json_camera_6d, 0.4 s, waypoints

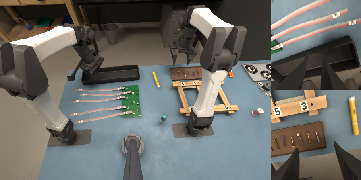R 257 -150 706, -2 58 82, -100 5 -6, 75. L -232 -71 676, 15 48 87, -85 -38 36, 30. Camera 632, 0 -54 -84
{"right": {"position": [0.257, -0.150, 0.706], "rotation": [0.078, 0.815, -0.574, -0.997, 0.055, -0.057], "gripper": 0.075}, "left": {"position": [-0.232, -0.071, 0.676], "rotation": [-0.505, 0.791, -0.346, -0.849, -0.385, 0.361], "gripper": 0.030}}

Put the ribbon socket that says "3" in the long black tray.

{"right": {"position": [0.257, -0.150, 0.706], "rotation": [0.078, 0.815, -0.574, -0.997, 0.055, -0.057], "gripper": 0.075}, "left": {"position": [-0.162, -0.044, 0.666], "rotation": [-0.809, 0.582, -0.075, -0.528, -0.667, 0.525], "gripper": 0.030}}
